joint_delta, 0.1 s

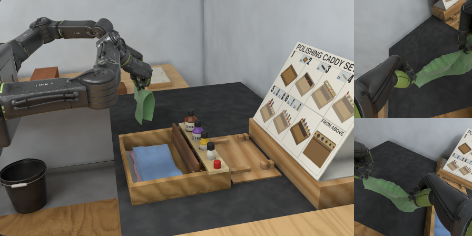R joints 89 0 -79 85 53 -79 91, 507 169 181, -2 35 -94, 100 2 -1, 0, tips 15 39 125, 16 53 126, 6 45 63, -10 43 56, -22 42 50. L joints 119 70 -111 110 -103 63 -134, 502 328 179, 0 -5 -100, -100 -3 1, 0, tips 16 -47 122, 16 -62 124, 7 -45 63, -10 -43 56, -22 -42 51. Torso joints 370. Base. Camera 371 -1125 591, 19 90 -39, 97 -22 -5

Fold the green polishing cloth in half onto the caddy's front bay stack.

Rt501514495i502487495m500500500r500500500l501500500 Lt500495498i501506498m500500500r500500500l500500500 B500500500
